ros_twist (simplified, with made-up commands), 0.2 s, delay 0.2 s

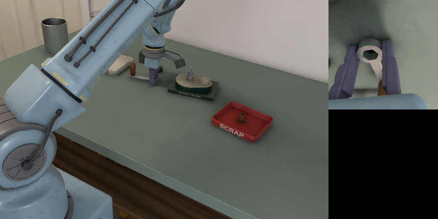R 616 69 14, -1 0 -100, -97 -25 1, 30. Base. Camera -187 -410 527, 73 39 -55, 50 -86 6

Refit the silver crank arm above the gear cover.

twist: {linear: {x: 0.027, y: -0.106, z: 0.176}, angular: {x: 0.00, y: 0.00, z: 0.00}}
gripper: {position: 0.000}
cmd_vel: {linear: {x: 0.000, y: 0.000}, angular: {z: 0.00}}
